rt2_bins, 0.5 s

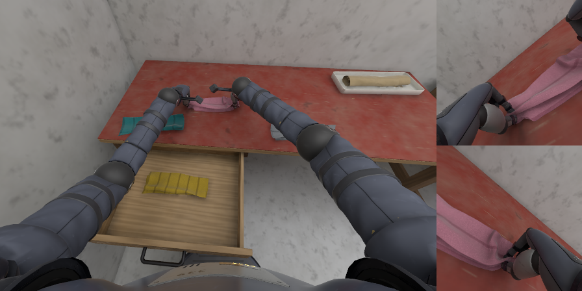R 762 -78 818, 11 -1 -99, 99 -8 11, 0, tips 15 36 125, 17 51 125, 7 43 69, -9 40 61, -21 40 55. L 766 144 822, 30 -2 -95, -95 8 -30, 0, tips 15 -37 125, 17 -53 126, 6 -45 63, -10 -43 56, -22 -42 51. Base. Head 0 54. Camera 122 0 1375, 58 0 -81, 0 -100 0

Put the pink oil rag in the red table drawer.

0 125 128 138 128 120 128 255 128 128 128 128 128 128 128 129 124 127 129 125 127 128 126 127 128 138 130 135 128 255 128 128 128 128 128 128 128 128 128 128 128 128 128 128 128 128 128 128 128 128
